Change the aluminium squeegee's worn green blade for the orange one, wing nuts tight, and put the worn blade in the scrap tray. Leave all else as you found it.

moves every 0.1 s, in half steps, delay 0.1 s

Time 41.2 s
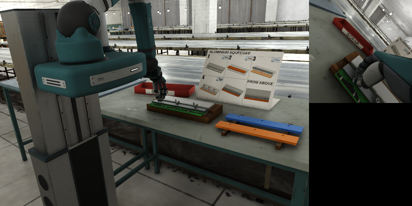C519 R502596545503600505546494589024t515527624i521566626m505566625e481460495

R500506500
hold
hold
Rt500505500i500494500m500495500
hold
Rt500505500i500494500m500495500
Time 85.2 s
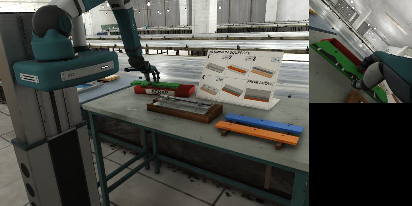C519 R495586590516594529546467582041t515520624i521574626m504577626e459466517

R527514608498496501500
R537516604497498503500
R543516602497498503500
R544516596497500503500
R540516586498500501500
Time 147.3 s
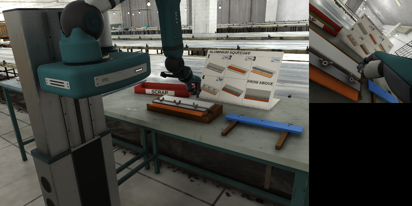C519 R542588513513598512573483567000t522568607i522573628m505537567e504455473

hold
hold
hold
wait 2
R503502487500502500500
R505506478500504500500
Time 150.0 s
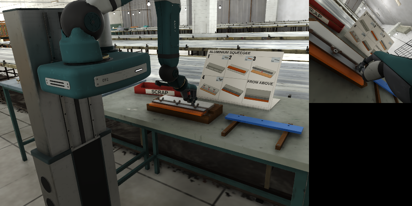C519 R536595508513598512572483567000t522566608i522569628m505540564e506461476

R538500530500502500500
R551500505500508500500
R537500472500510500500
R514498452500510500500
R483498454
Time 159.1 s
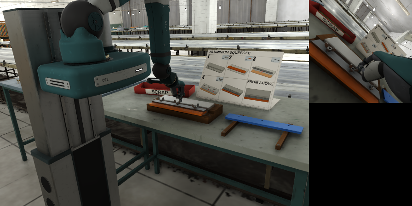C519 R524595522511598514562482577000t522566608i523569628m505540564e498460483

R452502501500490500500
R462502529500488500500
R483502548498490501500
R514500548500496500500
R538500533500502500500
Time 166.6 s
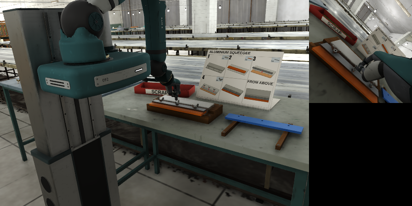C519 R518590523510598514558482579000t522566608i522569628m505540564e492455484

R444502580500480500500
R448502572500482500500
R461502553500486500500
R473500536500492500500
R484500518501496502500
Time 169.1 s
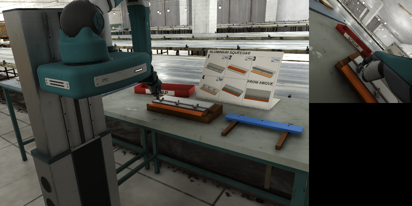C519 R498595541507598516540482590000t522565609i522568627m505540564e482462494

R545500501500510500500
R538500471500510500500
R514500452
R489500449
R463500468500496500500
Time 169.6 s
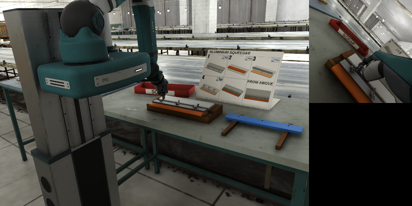C519 R505596537508598516546482587000t522566608i523569628m505540564e486461492

R450502493500490500500
R458502525500490500500
R479500546500492500500
R508500550500498500500
R534500537500504500500
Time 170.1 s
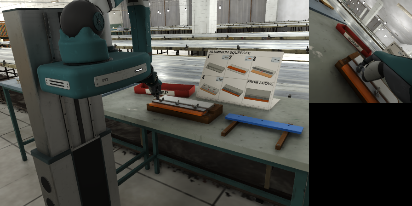C519 R498596539507598516541482590000t522565609i522568627m505540564e482461494

R544500505500508500500
R541500474500510500500
R518500453500508500500
R492500450
R465500464500496500500
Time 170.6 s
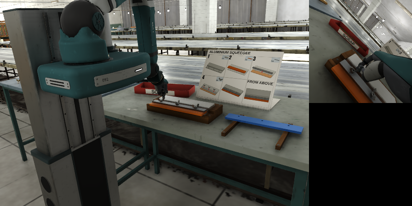C519 R506596538508598516546482587000t522566608i523569628m505540564e486461492

R451502488500490500500
R457502520500488500500
R475500545500490500500
R505500550500496500500
R530500540500502500500
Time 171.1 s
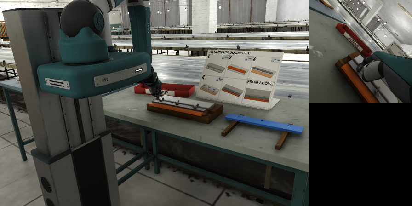C519 R498596540508598516540482590000t522565609i522568627m505540564e482462494

R543500511500508500500
R543500480500512500500
R523500455
R495500447500504500500
R468500462500498500500
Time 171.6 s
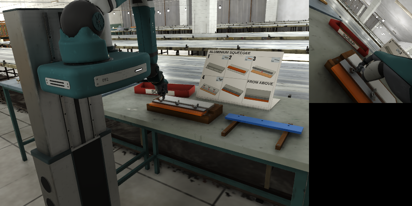C519 R506596538509598516546482587000t522566608i523569628m505540564e486462492

R453500484500492500500
R456502516500488500500
R471500543500490500500
R499500552
R524500545500502500500
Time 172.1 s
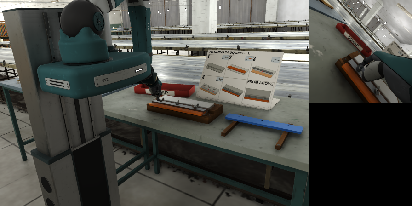C519 R498596540507598516540482590000t522565609i522568627m505540564e482462494

R538500518500506500500
R541500490500508500500
R528500474500508500500
R513500471500506500500
R506500479
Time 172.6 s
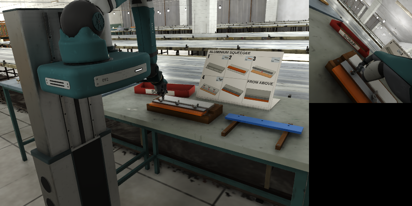C519 R506596541508598516545482588000t522565609i523568628m505540564e485462493

hold
hold
hold
R499500496
R496500493
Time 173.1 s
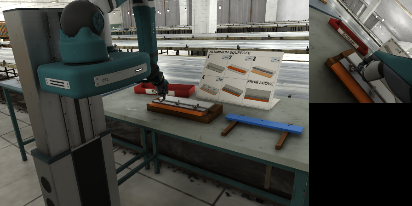C519 R506596539508598516546482587000t522566609i523568628m505540564e486462492

R497500490
R495500488
R494500487
R491498486
R490500488
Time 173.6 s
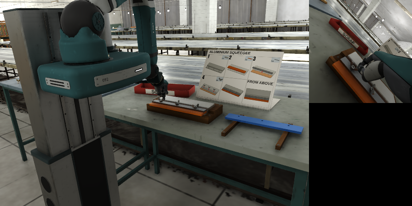C519 R506596537509598516546482587000t522566609i523569628m505540564e486462492

R490500491
R486500493500498500500
R485500494
R485500494500498500500
R485500497500498500500
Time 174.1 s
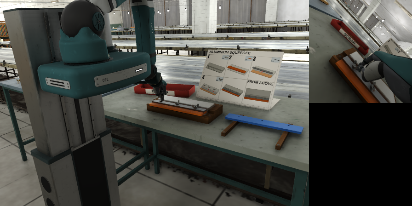C519 R503596535508598516545482587000t522566609i522569628m505540564e485462492

R484500500500496500500
R483500501
R481500503500496500500
R481500505
R481500508498496501500
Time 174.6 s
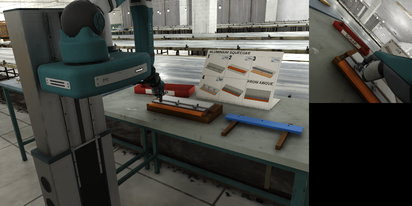C519 R501596535508598516544482588000t521566609i521569628m505540564e484462493

R479498509
R479500512499494498500
R479500515
R497500500500500500500 B500500500
Rt503510492
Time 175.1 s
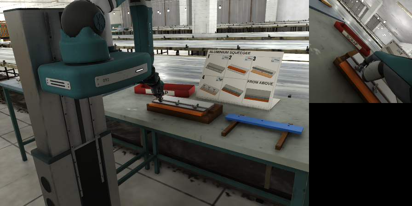C519 R501596536508598516543482589000t521565609i520568627m505540564e484462493

hold
hold
hold
hold
R500494500500500500500t498490506i500497497m500496514
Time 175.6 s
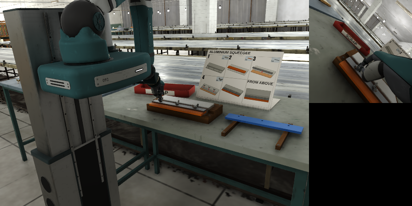C519 R501596535508598516544482588000t522565609i521568627m505540564e484462493

R506486498500502500500t494452516i500512497m500517552
R507464496t494444516i500526498m499545558
R505444491502502499500t495438507i500535500m499559541
R508430470505504496500t498459499i500527499m499552513
R513430447510508494500t499476497m500530501
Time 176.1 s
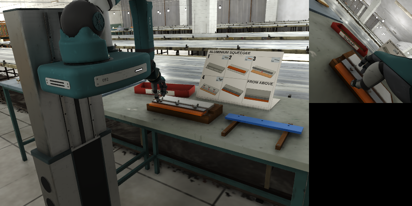C519 R502589534508598516545482587059t516511626i522593626m505577624e483455489

R517438439512510493500m500514499
R518450441512512493500
R516464453509510495500t501500500
R509478467507506496500
R504490483503504497500
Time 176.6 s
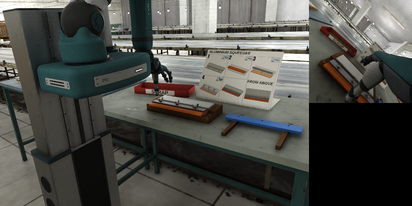C519 R506574520515596525551471581096t515487623i522605625m504606625e485443479

hold
hold
R502500499
hold
hold
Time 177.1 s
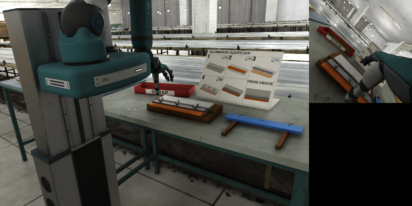C519 R507573519516595526552470580096t515488623i522605625m504606625e485443478

hold
hold
hold
hold
hold
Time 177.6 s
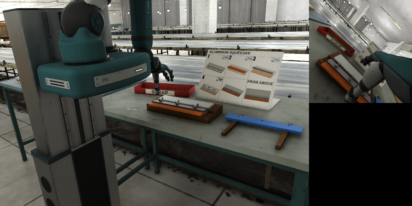C519 R507573519516595526552470580096t515488623i522605625m504606625e485443478

done
